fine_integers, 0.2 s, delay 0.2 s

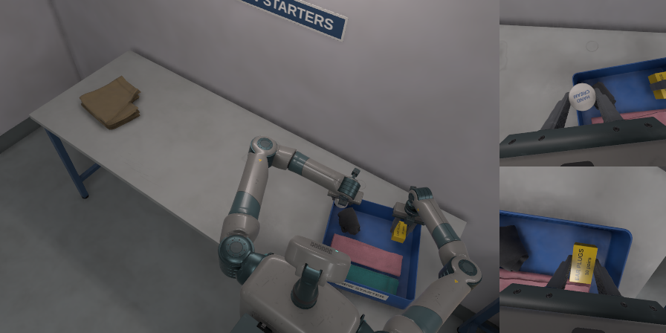R 740 -133 67, 0 0 -100, 29 -96 0, 49. L 660 126 170, 43 12 -90, 27 -96 0, 57. Base. Camera -350 -99 1565, 51 36 -78, 60 -80 2
74032,-13255,6698,31045,4616,-82,4869,66022,12617,17034,-29710,-4100,-6981,5680,0,0,0

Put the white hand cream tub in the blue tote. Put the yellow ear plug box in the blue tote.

73931,-13331,3483,31039,4601,-40,4399,66011,12612,17057,-29711,-4097,-6983,5193,1,-1,0
